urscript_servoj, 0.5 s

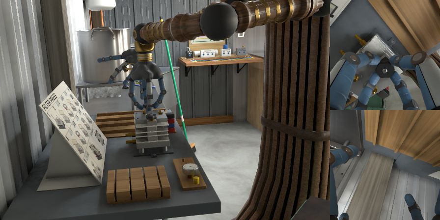R joints 93 80 -103 137 35 -77 8, 581 -505 198, 57 -29 -77, 67 71 22, 150, tips 0 -85 179, 146 0 157, 0 85 179, -146 0 157. L joints 8 83 -95 95 83 -86 162, 588 -150 150, -1 0 -100, -27 -96 0, 36, tips 0 27 179, 28 0 179, 0 -28 179, -28 0 178. Torso joints 452. Base. Camera 1141 1104 484, -43 -86 -25, -89 46 -4
servoj([1.6279, 1.3982, -1.8062, 2.3841, 0.6044, -1.3478, 0.1380]) # right
rq_move(60) # right
set_thumb([0.000, -0.085, 0.179]) # right
set_index([0.146, 0.000, 0.157]) # right
set_middle([0.000, 0.085, 0.179]) # right
set_ring([-0.146, 0.000, 0.157]) # right
servoj([0.1395, 1.4474, -1.6563, 1.6561, 1.4415, -1.4956, 2.8197]) # left
rq_move(208) # left
set_thumb([0.000, 0.027, 0.179]) # left
set_index([0.028, 0.000, 0.179]) # left
set_middle([0.000, -0.028, 0.179]) # left
set_ring([-0.028, 0.000, 0.178]) # left
set_torso([0.452])
set_base([0.000, 0.000, 0.0000])

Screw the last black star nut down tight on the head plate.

servoj([1.6284, 1.3983, -1.8062, 2.3851, 0.6042, -1.3481, 0.1382]) # right
set_index([0.145, 0.000, 0.158]) # right
set_middle([0.000, 0.084, 0.179]) # right
set_ring([-0.147, 0.000, 0.157]) # right
servoj([0.1409, 1.4487, -1.6555, 1.6594, 1.4420, -1.4968, 2.8151]) # left
rq_move(233) # left
set_thumb([0.000, 0.011, 0.170]) # left
set_index([0.005, 0.000, 0.167]) # left
set_middle([0.000, -0.005, 0.168]) # left
set_ring([-0.006, 0.000, 0.167]) # left
